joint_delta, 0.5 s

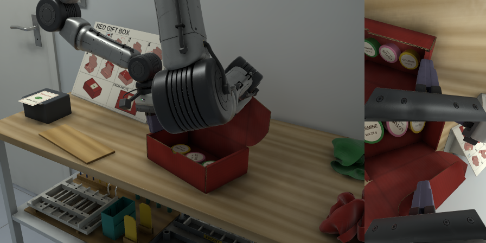R joints -6 37 -49 115 55 -44 1, 235 -63 1044, 4 75 -66, -59 55 59, 0. L joints -31 19 -42 110 -3 -62 69, 97 70 939, 10 -22 -97, -39 89 -24, 0. Torso joints 685. Base. Camera -171 -1025 1472, 27 87 -42, 95 -30 0

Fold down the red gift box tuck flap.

R457587514558530452559501 L480602506571569536482500 B500500500
